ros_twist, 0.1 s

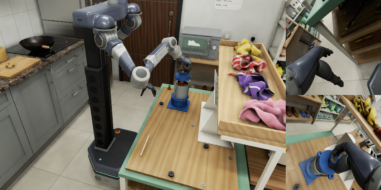R 493 15 1068, 1 1 -100, 84 54 2, 16, tips 14 30 124, 24 60 125, 5 62 125, -10 43 56, -22 42 51. L 191 289 669, 0 0 -100, -96 -29 0, 96, tips 15 12 123, 21 -106 124, 4 -106 125, -13 -107 122, -28 -104 102. Base. Camera 614 -1227 1655, -25 81 -53, 95 31 2

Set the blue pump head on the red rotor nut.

right_twist: {linear: {x: 0.004, y: -0.003, z: -0.036}, angular: {x: 0.00, y: 0.00, z: 0.00}}
right_gripper: {position: 0.001}
right_thumb: {thumb_x: 0.000, thumb_y: 0.000, thumb_z: 0.000}
right_index: {index_x: 0.000, index_y: 0.000, index_z: 0.000}
right_middle: {middle_x: 0.000, middle_y: 0.000, middle_z: 0.000}
right_ring: {ring_x: 0.000, ring_y: 0.000, ring_z: 0.000}
right_little: {little_x: 0.000, little_y: 0.000, little_z: 0.000}
left_twist: {linear: {x: 0.000, y: 0.000, z: 0.000}, angular: {x: 0.00, y: 0.00, z: 0.00}}
left_gripper: {position: 0.096}
left_thumb: {thumb_x: 0.000, thumb_y: 0.000, thumb_z: 0.000}
left_index: {index_x: 0.000, index_y: 0.000, index_z: 0.000}
left_middle: {middle_x: 0.000, middle_y: 0.000, middle_z: 0.000}
left_ring: {ring_x: 0.000, ring_y: 0.000, ring_z: 0.000}
left_little: {little_x: 0.000, little_y: 0.000, little_z: 0.000}
cmd_vel: {linear: {x: 0.000, y: 0.000}, angular: {z: 0.00}}
